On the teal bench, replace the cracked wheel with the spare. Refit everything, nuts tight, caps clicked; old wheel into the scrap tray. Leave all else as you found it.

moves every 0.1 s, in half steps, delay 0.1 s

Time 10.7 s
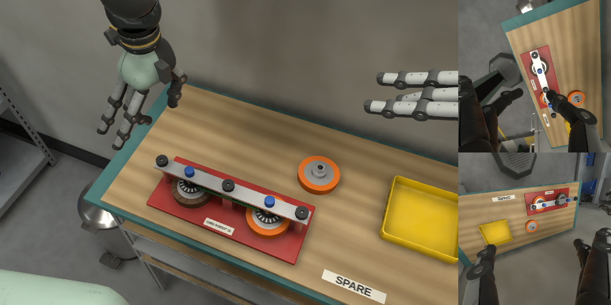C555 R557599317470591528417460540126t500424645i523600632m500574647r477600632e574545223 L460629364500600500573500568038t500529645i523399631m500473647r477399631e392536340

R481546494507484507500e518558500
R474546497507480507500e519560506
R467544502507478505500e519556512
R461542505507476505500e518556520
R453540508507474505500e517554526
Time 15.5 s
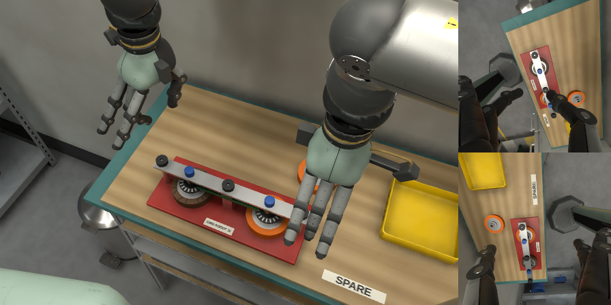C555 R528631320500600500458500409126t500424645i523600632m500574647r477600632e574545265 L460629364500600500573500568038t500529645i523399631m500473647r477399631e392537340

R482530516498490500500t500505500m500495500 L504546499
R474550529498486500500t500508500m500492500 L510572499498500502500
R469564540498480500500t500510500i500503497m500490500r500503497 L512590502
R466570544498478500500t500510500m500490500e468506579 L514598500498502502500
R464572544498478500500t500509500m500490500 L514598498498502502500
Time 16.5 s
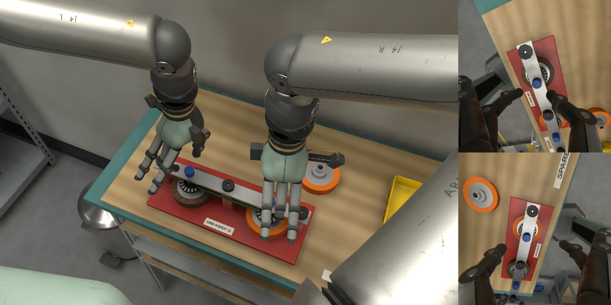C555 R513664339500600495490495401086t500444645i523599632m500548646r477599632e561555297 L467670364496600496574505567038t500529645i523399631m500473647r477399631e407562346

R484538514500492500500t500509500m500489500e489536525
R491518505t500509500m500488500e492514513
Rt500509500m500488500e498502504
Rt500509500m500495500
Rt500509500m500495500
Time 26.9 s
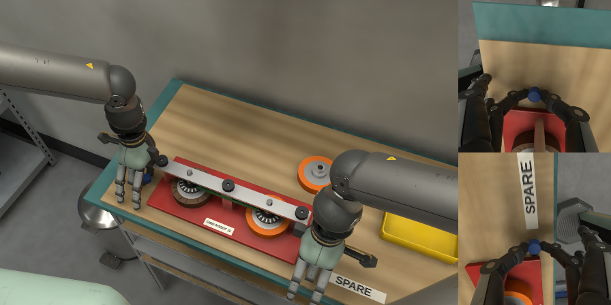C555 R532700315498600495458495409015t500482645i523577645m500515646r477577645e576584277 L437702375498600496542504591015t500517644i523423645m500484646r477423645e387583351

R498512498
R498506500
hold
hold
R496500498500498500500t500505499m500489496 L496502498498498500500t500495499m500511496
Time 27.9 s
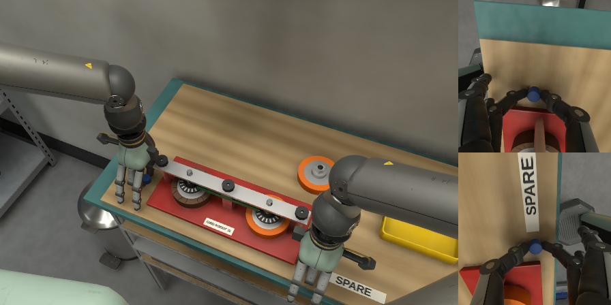C555 R532702315498600496460495409019t500482644i523577645m500518647r477577645e576585277 L437702375498600496541504591019t500518644i523423645m500482647r477423645e387583351

R496494499t500496500m500502499 L496496499t500504500m500498499
R498488500t500491500i500508496m500506499r500508496 L496488499t500509500i500492496m500493499r500492496
R498476500t500489500i500514493m500510500r500514493 L498476498t500513500i500486492m500489500r500486492
R496464498500502500500t500490500i500514492m500510500r500514492 L499466496i500486492r500483490
R496448499500514500500i500513491r500513491 L499450496500502500500t500506501i500487491r500487491
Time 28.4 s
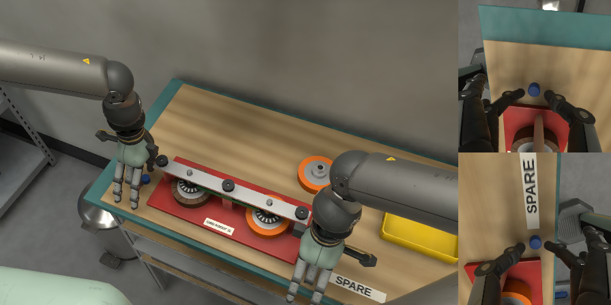C555 R532699315498600495460495409034t500474644i523587641m500525646r477587641e576584276 L437699375498600496541505591035t500527644i523414641m500474646r477413641e386581351

R495434505500534498500i500513491m500503500r500513491 L498432498500506500500i500489492r500489492
R494428513501564496500i500509493r500509493 L502414498500520500500i500491493r500492493
R492432519501590496500i500506495r500506495e499476504 L504406497500538500500r500494495
R491442521501600496500e499478510 L511408495500564498500i500496497
R491454523502604496500i500502498r500502498e496484512 L515418496501586496500e509458493
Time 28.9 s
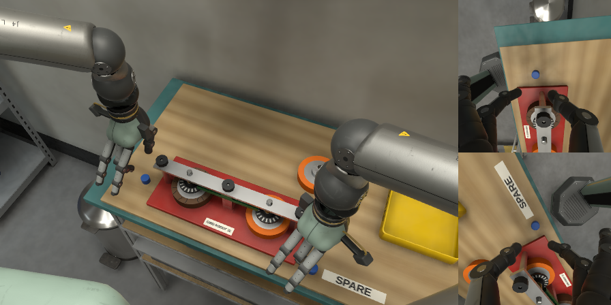C555 R531682319498600497418497443043t500469644i523601630m500530646r477601630e578579273 L439678375498600497560504580043t500531645i523400631m500471646r477399630e383567351

R491464521502604498500e494490513 L517440494502596498500e524442485
R491466521502604498500e494490515 L517460494502600498500e528448485
R491470521504606499500e494492517 L519474494502602500500e528468489
R489474521504604499500 L519490492502600500500e521494497
R489478523504604501500 L519496494502600500500e523496497
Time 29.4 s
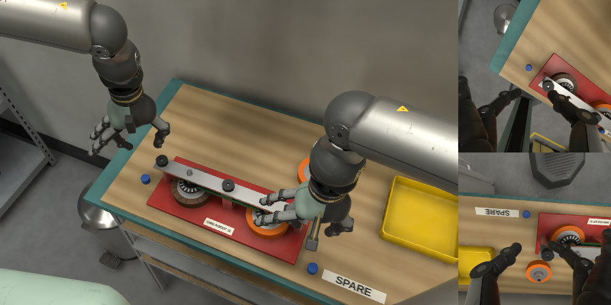C555 R529673325500600502407500537043t500469644i523602629m500530646r477602629e577575275 L444666373497600501600503500043t500531645i523398629m500471646r477398629e387553348

R491482523504604502500 L517504492502600502500e523500497
R491484521504606502500e492484519 L517510492502602502500e527504497
R492486519506604503500e489484521 L517516492501600504500e531502496
R491490521506604503500e492494519 L517520494501590504500e537498493
R492498519506600503500e494504517 L513522496502574502500
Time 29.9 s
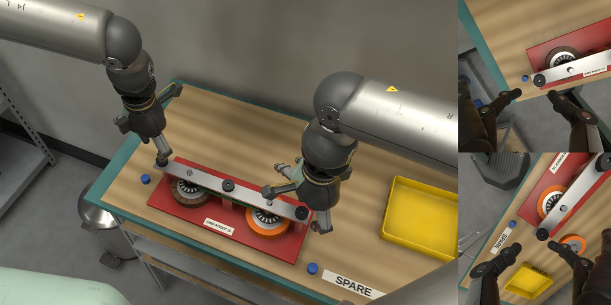C555 R527669332502600505479496598043t500469644i523602629m500530646r477602629e575572280 L450668372497600505559506420043t500531645i523398629m500471646r477398629e394552346

R494508517506586503500e492508519 L506514497502544502500
R492516515506568503500 L500504498
R493512507504538502500
hold
hold
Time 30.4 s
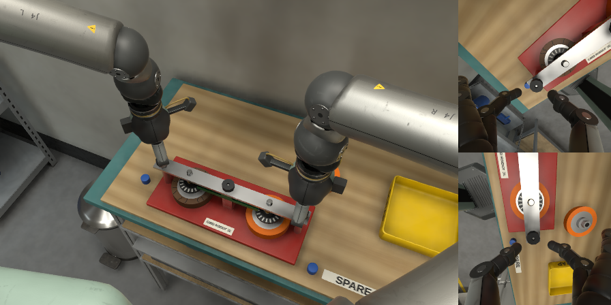C555 R526671336503600507539492592043t500469644i523602629m500530646r477602629e574574283 L452671372497600507535508407043t500531645i523398629m500471646r477398629e399552345

R499498496500500500500
R498498498
R498500498t500501500m500499500 L498500498t500497500m500501501
R496508498t500504500m500496500 L498508498t500494500m500504501
R496518498 L498518498m500505500
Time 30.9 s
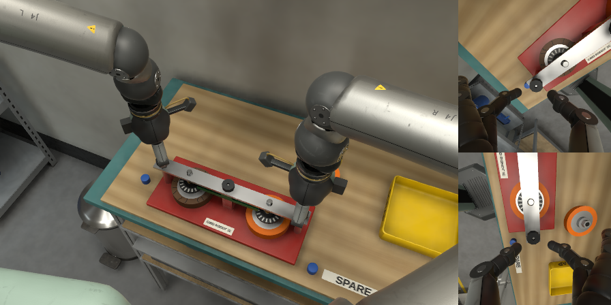C555 R526672336503600507539492592043t500469644i523602629m500529646r477602629e574575283 L452671372497600507536508407042t500530645i523398629m500471647r477398629e398552345

R498524498t500504500m500496500 L498526498t500494500m500506500
R498526498t500504500m500496500 L499528496t500494500m500506500
R498522498t500504500m500496500 L498522498500502498500t500494500m500505500
R498516498t500504500m500496500 L498514498t500494500m500506500
Rt500504500m500496500 L496506498t500499500m500506500
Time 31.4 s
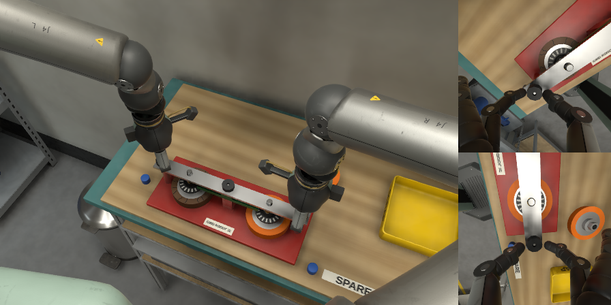C555 R526678336503600507539492592031t500475644i523602629m500523646r477602629e573578284 L452678372497600507535507407026t500522645i523398629m500479647r477398629e400557346

R496500498t500504500m500496500 Lt500495498m500507498
Rt500504500m500499500 Lt500485494i500504504m500521491r500504503
Rt500504500m500501500 L496500499500496500500t500476490i500506505m500533483r500506505
Rt500503499i500500501m500492498r500500501 L496500499500480500500t500474488i500506505m500536480r500506505
R498498500500496500500t500512495i500498502m500477491r500498502 L496500498500458500500i500506505m500536480r500506505
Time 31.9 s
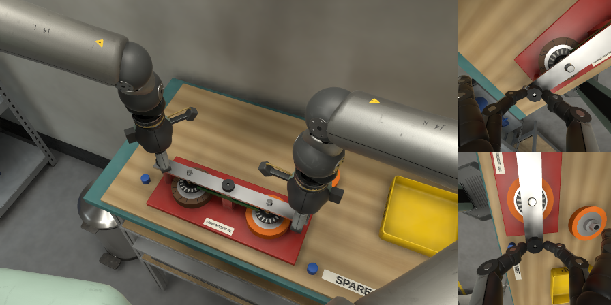C555 R526679335503600507539492592026t500479645i523602629m500522647r477602629e573578284 L452679372497600507538507408022t500520645i523402633m500481646r477402633e400557347

R498498500500480500500t500521491i500494505m500465483r500494505 L498498498500430500500i500506505r500507505e491540511
R496498498500460500500t500523489i500494505m500465481r500494505 L498498498500404502500i500507505r500507504
R496496498500426498500t500523490i500494505m500465482r500494505e503490494 L498498500502392502500r500507504
R496496498502398500500i500494505r500494505 L498498498502388502500r500507504
R496496498500388500500i500493505r500493505 L498498498502390500500i500504502r500506503
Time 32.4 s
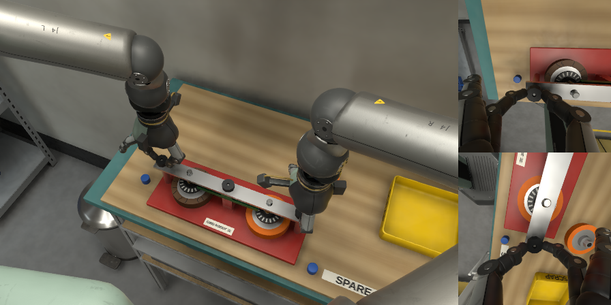C555 R527679336500600508498492600021t500480644i523596635m500519646r477596635e574577283 L452679372492600503592508462021t500519644i523411640m500481646r477412639e398566349

R494496497500386500500i500493504m500465481r500493504e502492496 L498498498500390500500i500504502r500506503
R494496497500382500500i500493504r500493504 L496498498500390500500i500504502r500505503e496530503
R495496495500384500500i500493504r500493504 L496498498500390500500i500505503
R495496495500384498500i500493504r500493504 L499498496502390500500i500505502r500503502
R495496495500384498500i500493504r500493504 L499498496502390502500i500504502r500504502e494524503
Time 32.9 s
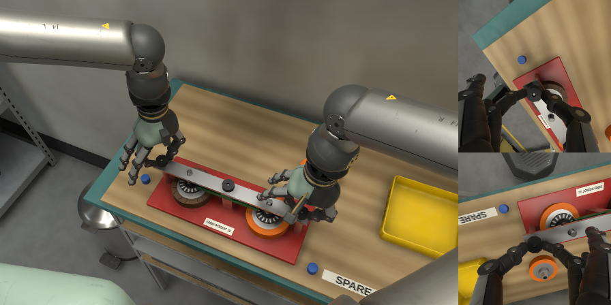C555 R527679336493600504411492546021t500481644i523586641m500519646r477586641e574575282 L452679372494600495579508561020t500519644i523417643m500481646r477419643e395574350

R495496493500384500500i500494503r500494503 L499498496500392502500e496506503
R497498494500386500500e485484526 L499498496500392500500i500503501
R497498494500386500500 L499498496500392500500e483506504
R497496494500386498500 L499498496500392500500
R499496492500384498500 L499498496500390500500e477516503
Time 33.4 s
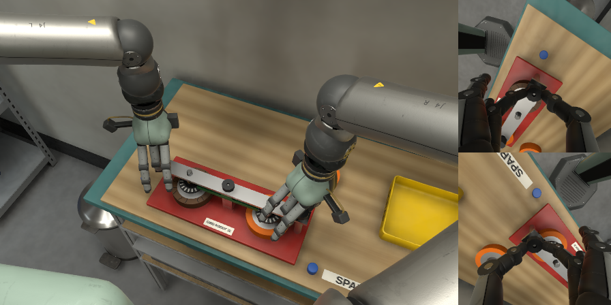C555 R526679336493600496418492443020t500481644i523579645m500518646r477579645e571571287 L451679372501600492489508599020t500519644i523422645m500481646r477422645e389577351

R499498494498384498500 L499498496500388500500e478508501
R501498494498386498500e482498528 L499498494500392500500
R501498494500384498500 L501498494500390500500e482520502
R501498494500384498500 L501498496500388500500e490510503
R503498494500384498500e488496517 L501498496500390500500
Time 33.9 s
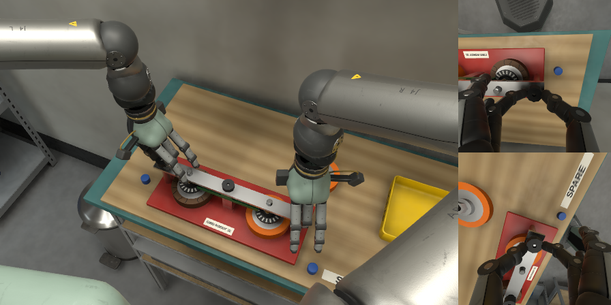C555 R526679336501600492512492401020t500480644i523579645m500518646r477579645e567569293 L451679372507600497409508540020t500519644i523422645m500481646r477422645e382581351

R502498496500384498500e495508509 L502498496500390500500
R502498496500386498500 L502498496500390500500e502520500
R502498498500386500500e500506500 L502498496500392500500e510504501
R502496498500384500500 L502498496500390500500e516494502
R502498498502384498500 L502498496500390502500e520494501
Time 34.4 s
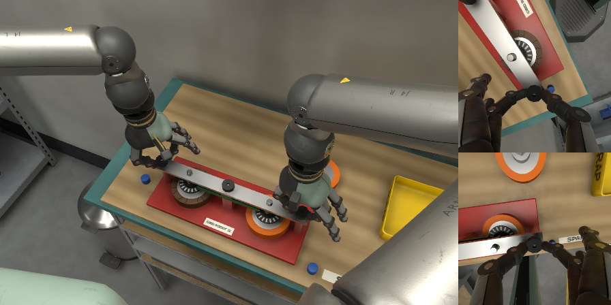C555 R526679335507600496593492464020t500480644i523579645m500518646r477579645e566569294 L451679372506600504419508442020t500519644i523422645m500481646r477422645e380584351

R500498500502386498500e512510485 L502498498500398500500
R500496500500386500500 L500498498500434500500
R498498500500394500500
R498498500502432500500
hold
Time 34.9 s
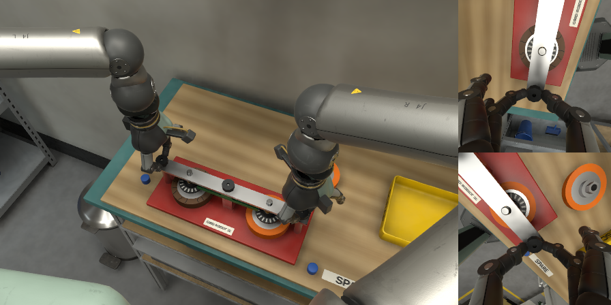C555 R527679335506600504580492560020t500481644i523579645m500518646r477579645e569569290 L451678372503600507466507406020t500519644i523422645m500481646r477422645e382585351

R496498501500496500500
hold
R498498498
hold
hold
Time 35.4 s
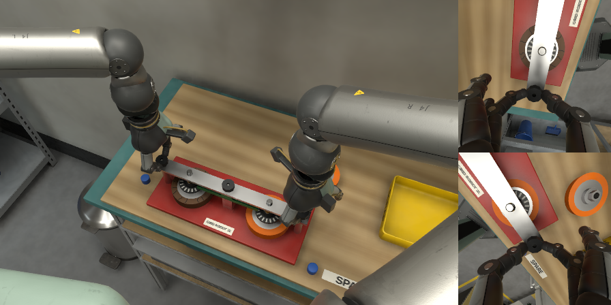C555 R527679335506600505577493564020t500481644i523579645m500518646r477579645e570569289 L451679372503600507466507406020t500519644i523422645m500481646r477422645e382585351

hold
R496498501500504500500t500520492i500499500m500470486r500499500 L500498498500502500500t500480491m500532484
R494498501500506500500t500508497m500487495 L498498500500506500500t500491497m500514495
R494498501502506500500t500499500i500501500m500499500r500501500 L498498500500508500500t500501500m500500501
R496498501502508500500i500501500m500500499r500501500 L498498498500508500500m500499500
R496498501500510500500m500500499 L498500498500510500500
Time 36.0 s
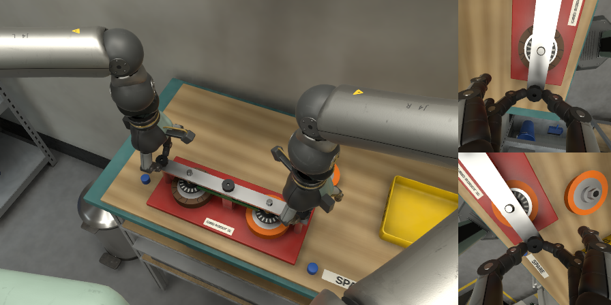C555 R526679335506600505579492561023t500479644i523578645m500520646r477578645e570569290 L451678372503600507463507408023t500521645i523422645m500480647r477422645e382584351

R496498499500520500500t500500499 L498500500500520500500t500500499m500500499
R496498499500554500500t500498500m500501500 L496500499500554498500t500502500m500499500
R496498499500590500500t500496500m500503500 L496498499500592498500t500505500i500494497m500496500r500494497
R498498500498606500500e487508521 L494498501500610498500t500505500i500487493r500485492e498472504
R498498500498610500500i500508496r500508496 L496498499500612498500i500486492r500483491
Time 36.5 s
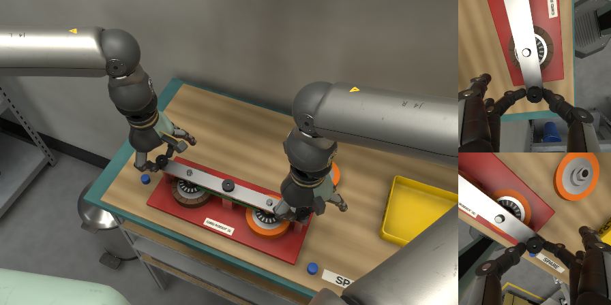C555 R526679336507600502597493525027t500477644i523579645m500522646r477579645e569571291 L452679372505600505428507431028t500523645i523421644m500478647r477422645e381583351

R498498498500610500500i500514492m500502501r500514492 L498498500500612498500i500487492r500484490
R498498498500608500500i500517490r500517490 L498498498500612500500i500489492r500489492
R498498498500608500500t500499501i500513491r500513491e497510506 L498498498500612498500i500491493e525466497
R500498498500608500500i500510492r500510492 L498498498500612498500i500493495r500496496
R498498498500610500500i500507494r500507494 L496498499500612498500
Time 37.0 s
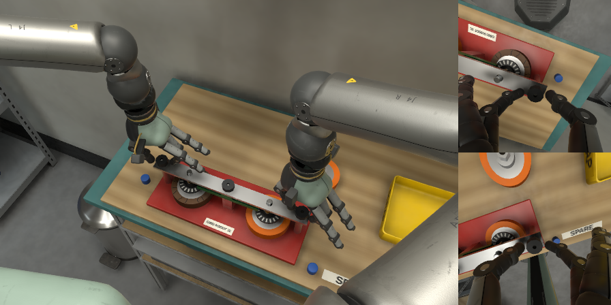C555 R526679336505600494572492431034t500474644i523595635m500525647r477595635e568574293 L452679372507600497404508528035t500527645i523402633m500475647r477400632e384574351

R498498498500608500500 L498498500500610500500i500498498r500497497
R498498500500610500500e507512491 L498498500500612500500r500498498
R500498498500608500500 L498498498500612498500i500499499
R500498498500610500500 L498498498500612498500i500498498
R498498498500608502500e510510483 L498496498500610500500e531494494
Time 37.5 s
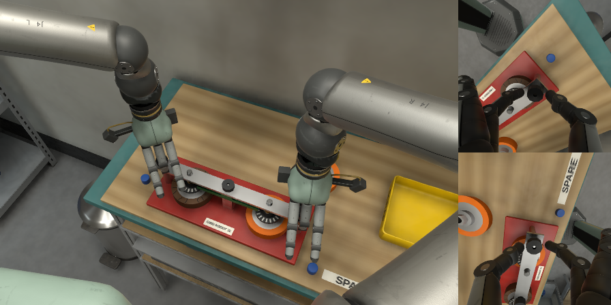C555 R526679336498600493476492403034t500473645i523602630m500525647r477602630e570577289 L452679372502600492478508597035t500527645i523401632m500475647r477401633e393566350

R499498496500610502500 L496498498500612500500i500496497r500497498e529506496
R496498498500608500500 L496500498500610498500e521506497
R496498498500608500500 L498500498500612498500i500497497r500496496e519502496
R498498498500610500500 L498498498500614498500i500499499r500497497e519502496
R499498496500610502500 L498498498500612500500e510500497
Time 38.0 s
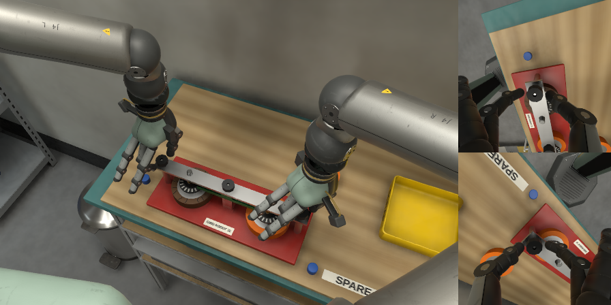C555 R526679336493600498405492470034t500473645i523602630m500525647r477602630e574580283 L452679372494600495574508567035t500527645i523398629m500475647r477400631e399565348

R497498496500610502500 L497498496500612500500e510498497
R498498498500610500500 L497498496500612500500e504498499
R496498498500608500500 L496498498500612498500e496502501
R496498498500608500500 L496500498500612498500e494498501
R496496499500610502500 L496498498500612498500e494496501
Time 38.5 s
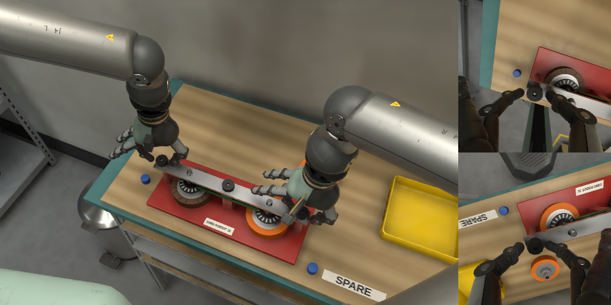C555 R526679335494600505425492566034t500473645i523602630m500525647r477602630e575583279 L452678372493600503595508469035t500527645i523397629m500475647r477398629e399564348

R496498498500610502500 L496498498500612500500
R496498498500610500500 L496498498500606500500
R496498498500608500500 L499498496498564500500
R496498498500600500500e492504519 L498498498498522500500
R498498498500564500500
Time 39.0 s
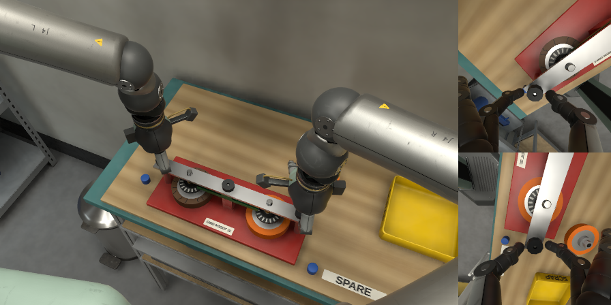C555 R526679336501600508518492598034t500473645i523602630m500525647r477602630e574585281 L452679372497600507534508406035t500527645i523397629m500475647r477398629e398559347

R496498499500524500500
hold
hold
hold
hold
R498498498t500504500m500496500 Lt500497500m500504500
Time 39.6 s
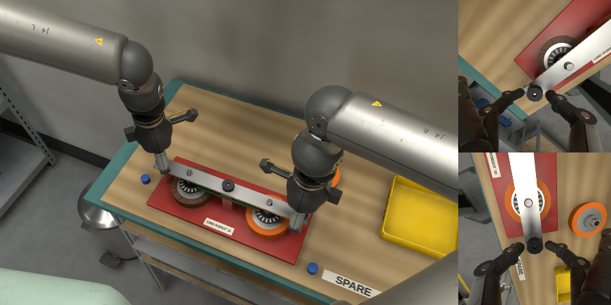C555 R526679336503600507545492589034t500473645i523602630m500525647r477602630e574585283 L452678372497600507532508406035t500527645i523397629m500475647r477398629e398559347

Rt500506500m500495500 Lt500494500m500505500
Rm500495500 Lt500491500m500505500
Rt500506500m500495500 Lt500496500m500505500
Rt500505500m500495500 Lt500501500m500505500
Rt500503499m500496499 Lt500498500m500504499
Rt500505498i500496503m500491497r500496503 Lt500494498i500504503m500508497r500503503
Rt500508496i500494505m500486494r500494505 Lt500491497i500506505m500512495r500506505
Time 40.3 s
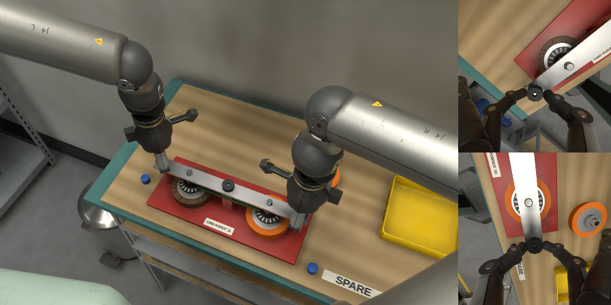C555 R526679336503600507545492589023t500479646i523602630m500520647r477602630e574585283 L452678372497600507532508406026t500523645i523397629m500480647r477398629e398559347

R498498498500474500500i500494505m500487495r500494505 L498500498500474500500t500491497i500506505m500512495
R498498498500430500500t500510497i500494505m500486495r500494505 L498498498502428500500t500491497i500506505m500513495r500506505
R498496498500400498500i500494505r500494505 L498498498502396500500i500506505m500512496r500506505
R498496498500390498500i500493505r500493505e505492491 L498498498500386500500i500507505r500507505
R498498498500390500500t500509497i500493504r500493504 L498498498500386500500i500507504r500507505
